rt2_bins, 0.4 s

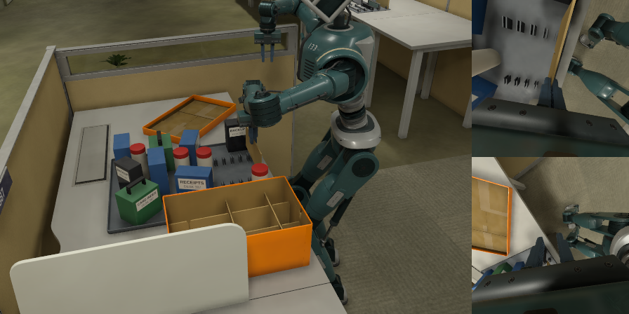R 274 -267 319, 1 0 -100, -100 0 -1, 26. L 333 132 145, 1 -1 -100, -96 -26 -1, 2. Base. Camera 294 1526 949, 6 -84 -53, -100 -5 -4

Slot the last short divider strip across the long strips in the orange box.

0 128 128 128 128 128 128 195 129 130 197 128 128 128 255 128 128 128
